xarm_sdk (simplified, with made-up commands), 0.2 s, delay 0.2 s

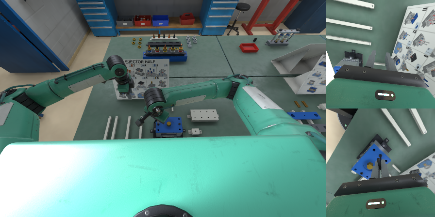R 349 22 203, 3 -1 -100, 58 82 1, 5. L 520 188 213, 1 0 -100, 100 -2 1, 30. Base. Head -2 61. Camera 121 -1 749, 48 -1 -88, -3 -100 0
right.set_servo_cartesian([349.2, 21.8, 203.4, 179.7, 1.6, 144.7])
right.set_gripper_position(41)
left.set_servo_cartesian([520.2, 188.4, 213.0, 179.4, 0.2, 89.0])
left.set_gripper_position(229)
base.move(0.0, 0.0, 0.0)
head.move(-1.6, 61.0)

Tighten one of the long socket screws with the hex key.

right.set_servo_cartesian([349.3, 21.9, 206.7, 179.6, 2.0, 145.9])
right.set_gripper_position(4)
left.set_servo_cartesian([520.6, 188.8, 212.7, 179.4, 0.2, 89.0])
